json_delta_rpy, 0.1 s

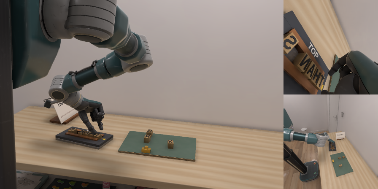R 538 -36 905, -10 -52 -85, 98 -21 2, 21, tips 14 22 124, 16 71 125, 7 45 63, -11 43 56, -22 42 51. Base. Camera -622 -398 1363, 95 16 -25, 18 -98 5

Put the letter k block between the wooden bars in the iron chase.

{"arm": {"position": {"x": 0.5, "y": -10.5, "z": 5.2}, "rotation": {"roll": 0.1, "pitch": 0.0, "yaw": 3.4}, "grip": 0.23, "middle": {"middle_x": 0.0, "middle_y": -0.6, "middle_z": 1.9}, "ring": {"ring_x": 0.0, "ring_y": -0.3, "ring_z": 1.9}, "little": {"little_x": 0.5, "little_y": -0.6, "little_z": 1.8}}}
